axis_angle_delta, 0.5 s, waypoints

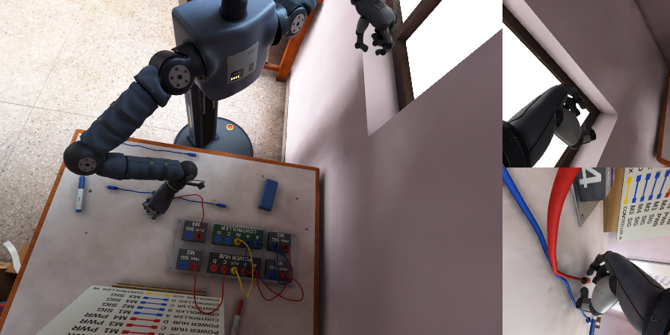R 234 -483 5, -51 -51 -70, 71 -71 0, 14, tips 17 26 106, 17 68 108, 6 43 74, -9 40 65, -22 39 59. L 386 212 537, 50 0 -87, -87 0 -50, 12, tips 17 -28 106, 17 -66 108, 6 -43 74, -10 -40 66, -21 -39 60. Base. Camera 552 -450 1044, -19 34 -92, 62 77 16

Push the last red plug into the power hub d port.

right position: 0.0 -0.1 -0.4; rotation: -0.01 -0.02 1.00 1.2; thumb: 0.0 0.0 0.0; index: 0.0 0.0 0.0; middle: 0.0 0.0 0.1; ring: -0.1 0.1 0.1; little: 0.0 0.0 0.0
left position: 0.0 0.0 0.0; gripper: 1.2; thumb: 0.0 0.0 0.0; index: 0.0 0.0 0.0; middle: 0.0 0.0 0.0; ring: 0.0 0.0 0.0; little: 0.0 0.0 0.1
base: 0.0 0.0 0.0
